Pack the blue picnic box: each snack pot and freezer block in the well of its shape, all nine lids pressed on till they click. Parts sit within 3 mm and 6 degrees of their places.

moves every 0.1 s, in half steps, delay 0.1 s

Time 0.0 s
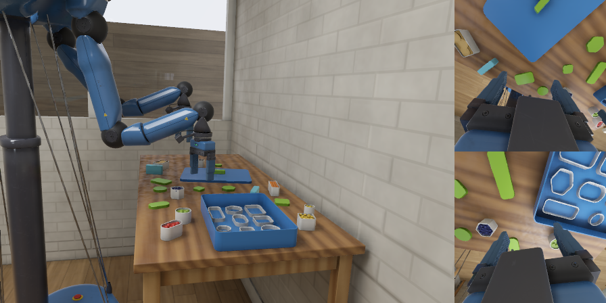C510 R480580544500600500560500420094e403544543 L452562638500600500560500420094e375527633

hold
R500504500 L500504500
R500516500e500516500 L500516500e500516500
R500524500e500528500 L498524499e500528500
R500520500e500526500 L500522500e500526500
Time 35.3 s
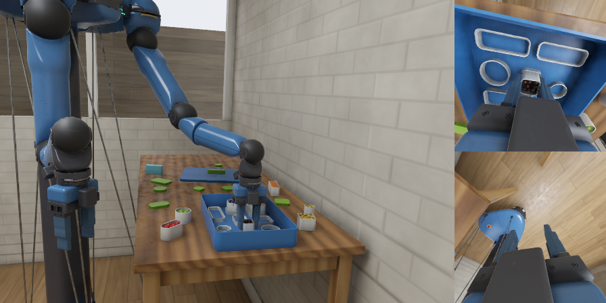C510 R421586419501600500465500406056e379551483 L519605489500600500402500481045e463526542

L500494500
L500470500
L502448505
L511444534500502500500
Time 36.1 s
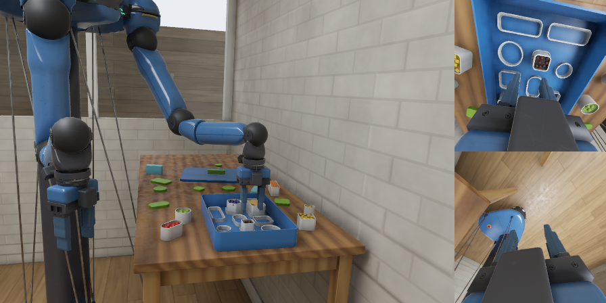C510 R421586419501600500465500406056e379551483 L524592504500600500401500483042e460534554

L534500605500506500500
L534500605501506498500
L534500605
L533500602502504501500
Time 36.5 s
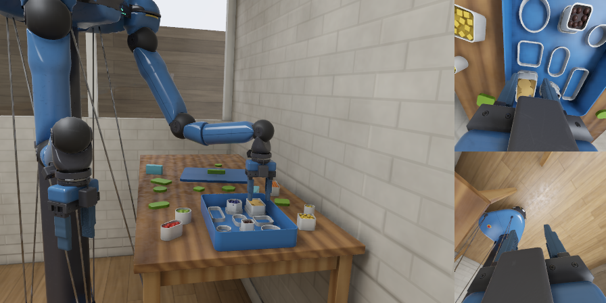C510 R421586419501600500465500406056e379551483 L532592528500600500401500488050e460537565

L535500603502506501500
L535500603500506500500
L535500603500506500500
L535500603500506500500
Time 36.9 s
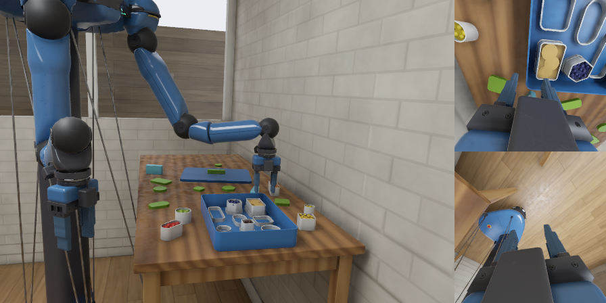C510 R421586419501600500465500406056e379551483 L540592551500600499400500492050e463537573

L534500605503504499500
L535498603503504499500
L535498603500506500500
L533502602500506500500
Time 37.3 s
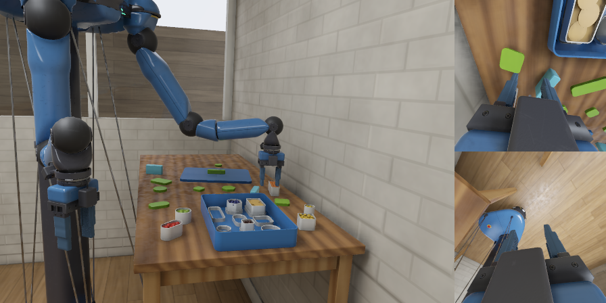C510 R421586419501600500465500406056e379551483 L547592574500600500400500496050e469535582

L533502598501504498500
L529504587501504498500
L524508574500504500500
L517512551
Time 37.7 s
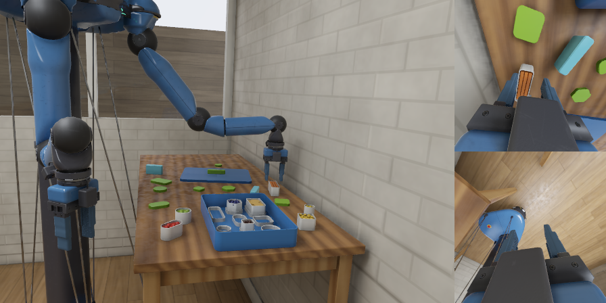C510 R421586419501600500465500406056e379551483 L554593594500600499400500499050e475530590

L510512531503502499500
L505510513
L503504503
hold
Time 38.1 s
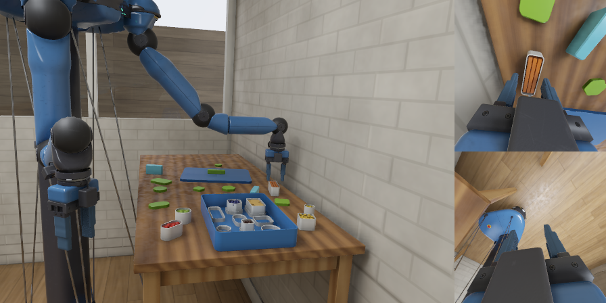C510 R421586419501600500465500406056e379551483 L556596600500600500400500501050e477528592

hold
L496522500
L493542501
L495542502
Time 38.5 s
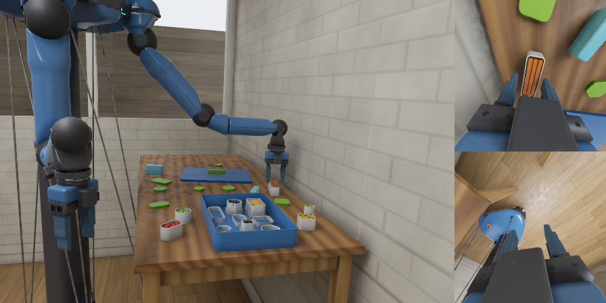C510 R421586419501600500465500406056e379551483 L555601601500600500400500501050e477528592

L499530502
L500516500
hold
L500500500
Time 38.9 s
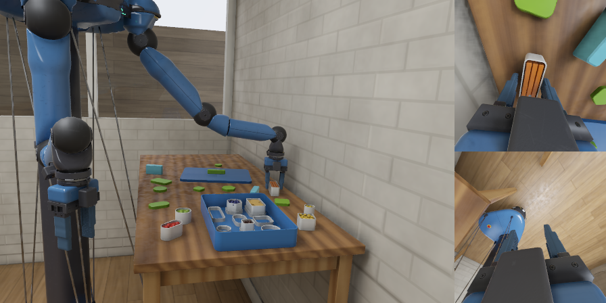C510 R421586419501600500465500406056e379551483 L555605601500600500400500501050e478527592

L500500500498498499460
L500500500498498499460
L500498500500500500460
hold
L500500500500500500461
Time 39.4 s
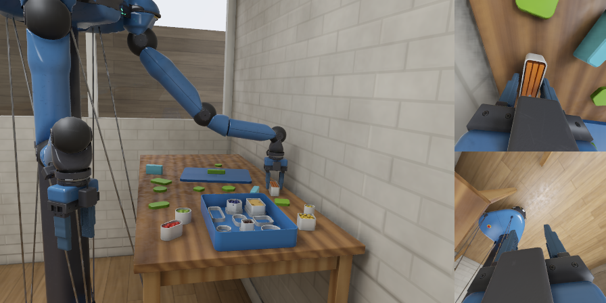C510 R421586419501600500465500406056e379551483 L555605601500600500400500500036e478527592

hold
hold
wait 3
L497476497
L492450492
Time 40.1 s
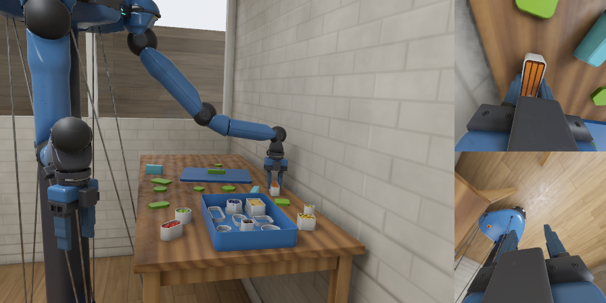C510 R421586419501600500465500406056e379551483 L555605601500600500400500500035e477528592

L480432476500498500500
L466430459
L452444441500496500500
L442462428499494502500
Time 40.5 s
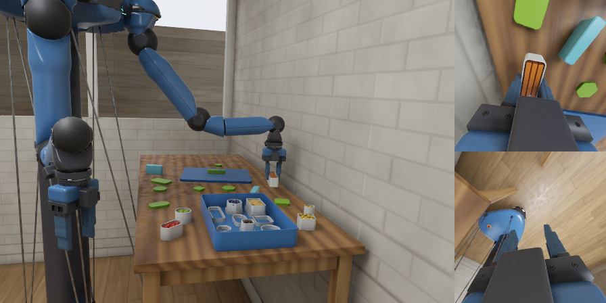C510 R421586419501600500465500406056e379551483 L550590594501600500400501499035e468535588

L437480421499494502500
L435492419499494502500
L435498419499494502500
L435500419499494502500
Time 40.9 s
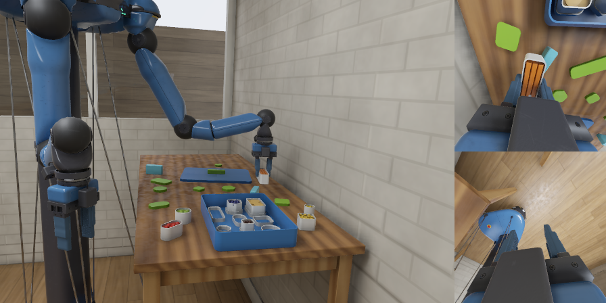C510 R421586419501600500465500406056e379551483 L536587577501600500400501494035e456542581

L434500418499494502500
L433500420500494500500
L435500421500494500500
L435500419499494502500
